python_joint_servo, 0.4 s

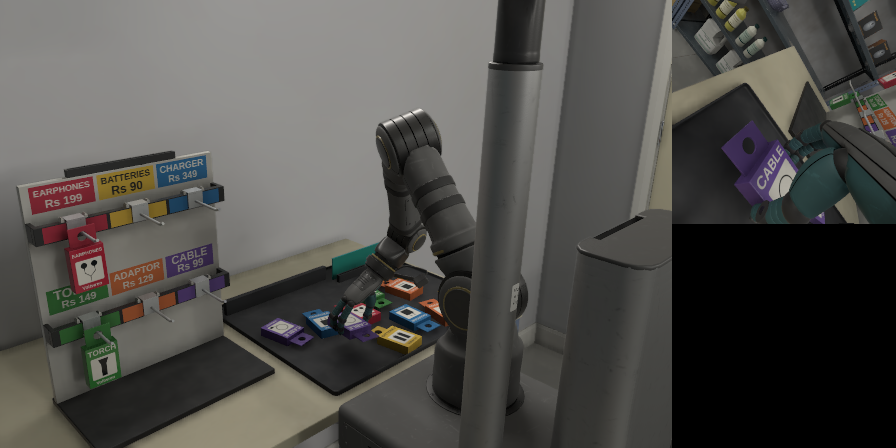R joints -3 33 -35 119 -112 -69 13, 400 -57 64, 22 4 -97, 7 100 6, 51, tips 13 6 105, 17 69 105, 4 70 105. Torso joints 579. Base. Camera -415 714 682, 70 -63 -34, -67 -75 0
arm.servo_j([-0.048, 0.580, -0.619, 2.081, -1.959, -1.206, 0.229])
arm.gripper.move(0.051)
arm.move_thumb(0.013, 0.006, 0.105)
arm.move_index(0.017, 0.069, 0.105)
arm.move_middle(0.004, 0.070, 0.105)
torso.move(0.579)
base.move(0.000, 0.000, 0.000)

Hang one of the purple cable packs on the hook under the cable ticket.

arm.servo_j([-0.033, 0.492, -0.550, 2.177, -1.700, -1.241, 0.355])
arm.gripper.move(0.036)
arm.move_thumb(0.013, 0.020, 0.104)
arm.move_index(0.017, 0.060, 0.104)
arm.move_middle(0.004, 0.065, 0.104)
